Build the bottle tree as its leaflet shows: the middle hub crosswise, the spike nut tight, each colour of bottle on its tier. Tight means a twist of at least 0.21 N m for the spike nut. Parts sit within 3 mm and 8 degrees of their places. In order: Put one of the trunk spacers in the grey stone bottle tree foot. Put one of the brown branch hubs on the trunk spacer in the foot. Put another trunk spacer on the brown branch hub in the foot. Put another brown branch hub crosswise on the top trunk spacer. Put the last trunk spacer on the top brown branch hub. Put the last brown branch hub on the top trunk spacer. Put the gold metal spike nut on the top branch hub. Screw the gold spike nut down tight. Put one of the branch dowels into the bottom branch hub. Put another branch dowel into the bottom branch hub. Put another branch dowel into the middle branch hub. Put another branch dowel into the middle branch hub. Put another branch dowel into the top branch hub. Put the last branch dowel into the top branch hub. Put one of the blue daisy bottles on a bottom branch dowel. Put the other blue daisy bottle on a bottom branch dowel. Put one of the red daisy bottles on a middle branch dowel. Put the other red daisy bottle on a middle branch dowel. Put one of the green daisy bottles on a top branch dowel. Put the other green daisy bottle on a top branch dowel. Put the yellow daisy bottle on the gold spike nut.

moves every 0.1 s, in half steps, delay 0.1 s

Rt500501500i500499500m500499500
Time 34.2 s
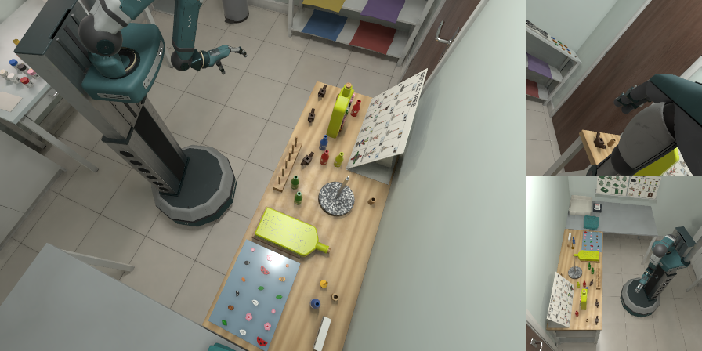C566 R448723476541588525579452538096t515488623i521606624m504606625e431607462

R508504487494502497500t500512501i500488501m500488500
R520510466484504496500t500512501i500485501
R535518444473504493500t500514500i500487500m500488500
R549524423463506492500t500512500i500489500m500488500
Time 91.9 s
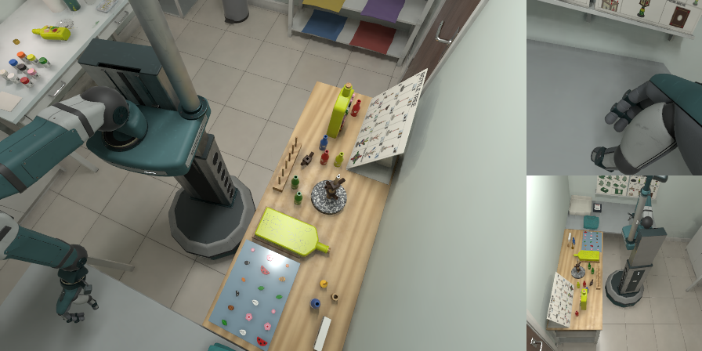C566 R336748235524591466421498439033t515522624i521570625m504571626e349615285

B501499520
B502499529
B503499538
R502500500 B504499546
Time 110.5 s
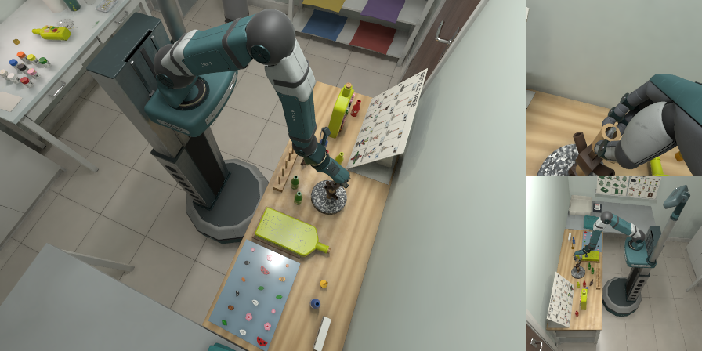C566 R548735346520596520571500430016t516531624i522562625m504561625e492601363

R500530498
R498514498
R498504500
hold
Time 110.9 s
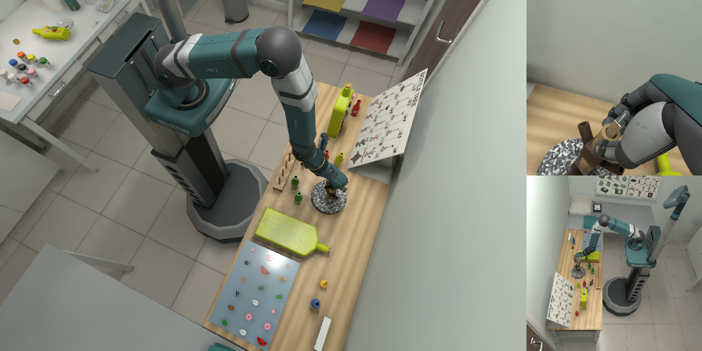C566 R548741346521596520571500430016t516531624i522562625m504561625e495607362

hold
Rt501508498i499493498
R496498496500502500500t500503499i500498499m500499499
R484490486500506500500t500499500i500501500m500501500
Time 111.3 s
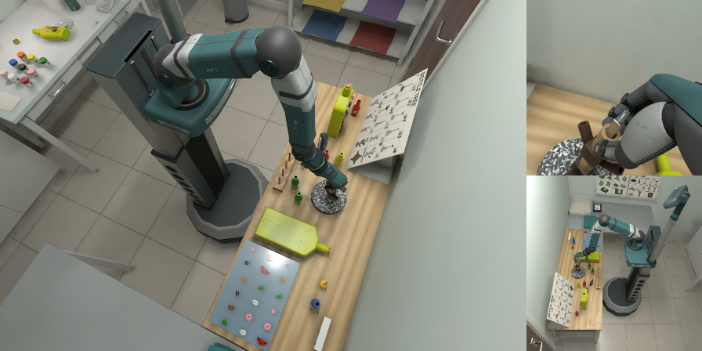C566 R547741346521596520571499430016t516531624i521562625m504561625e495607362

R469480476500508498500t500497500i500503500m500504500
R440476481497512488500t499495500i500504500m500506501
R418482496493514477500t499485500i500516500m500515500
R414506526493510475500t499487500i500514500m500514500
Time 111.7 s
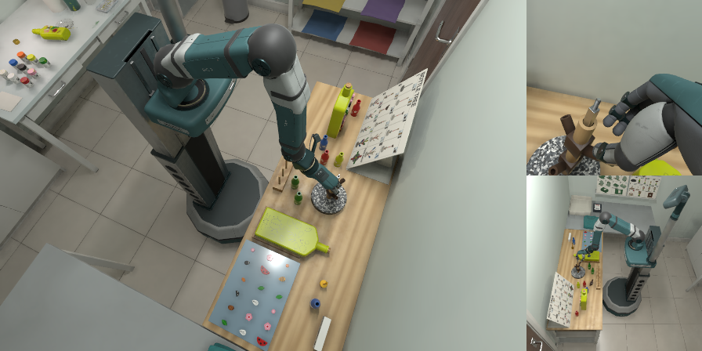C566 R538737343528594517566494425026t516526624i522567626m504566625e492603359

R423532553497504477500
R449556573503496490500t500497500
R474570584508490503500
R492576588511484511500
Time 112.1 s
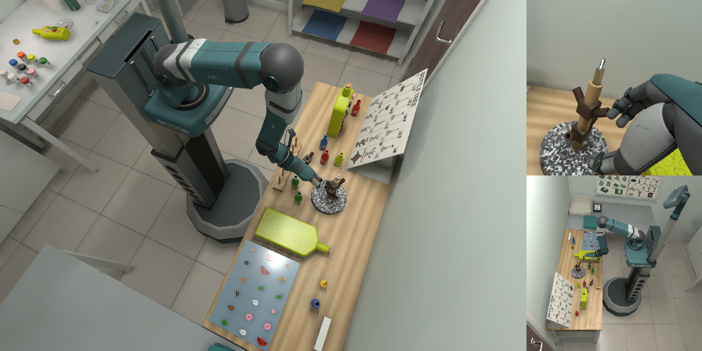C566 R525745354538591517564487424049t515515624i522579626m504578625e496613358

R500578587512482516500
R504578587512482518500
R506574583510482519500
R507564575508482519500
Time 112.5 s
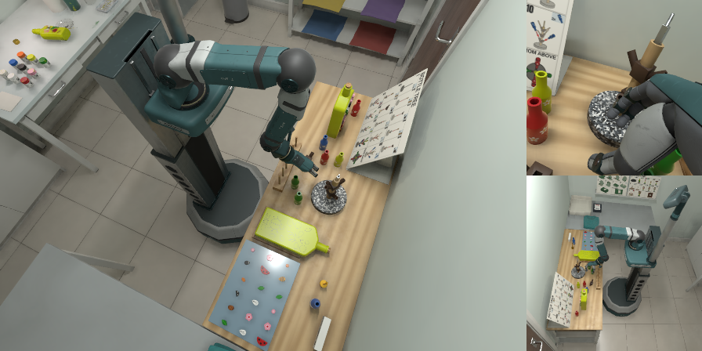C566 R525762373525593528574501433049t515515624i522579625m504578625e504627369

R507554563506486517500
R505540547505490511500
R504526533503494506500
R502514516502496504500
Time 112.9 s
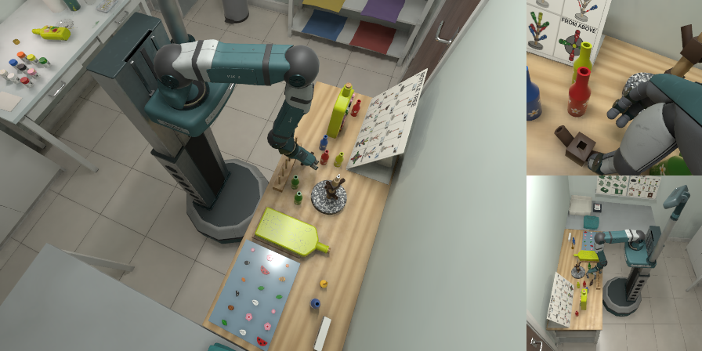C566 R525773385512593534579511440049t515515624i522579625m504579625e508634379

R499504506
hold
hold
R505516507500498500500m500501500
